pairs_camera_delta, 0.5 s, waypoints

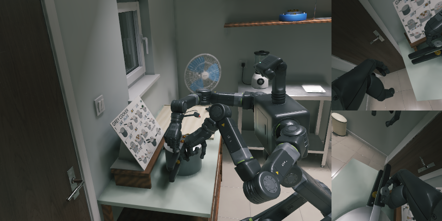R 55 200 1372, 8 92 38, -41 38 -83, 11, tips 14 28 124, 15 65 125, 6 43 67, -9 40 60, -21 39 54. L 120 192 1113, 8 92 38, 100 -8 0, 44, tips 15 -17 124, 24 -76 125, 6 -77 126, -10 -41 66, -21 -39 60. Base. Camera 911, -7 -92 -38

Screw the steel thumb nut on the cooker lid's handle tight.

R: position x=-2 y=+1 z=+0 rotation rx=+4.2 ry=+51.0 rz=+20.8 grip=-11 thumb thumb_x=+3 thumb_y=+9 thumb_z=-2 index index_x=+1 index_y=-7 index_z=-2 middle middle_x=+0 middle_y=+1 middle_z=-3 ring ring_x=-1 ring_y=+3 ring_z=-3 little little_x=+0 little_y=+1 little_z=-2 | L: position x=+0 y=+0 z=+0 rotation rx=-0.1 ry=+0.0 rz=+0.0 grip=-1 thumb thumb_x=+0 thumb_y=+0 thumb_z=+0 index index_x=+0 index_y=+0 index_z=+0 middle middle_x=+0 middle_y=+1 middle_z=+0 ring ring_x=+0 ring_y=+0 ring_z=+0 little little_x=+0 little_y=+0 little_z=+0 | base forward=+0 left=+0 turn_left=+0.0
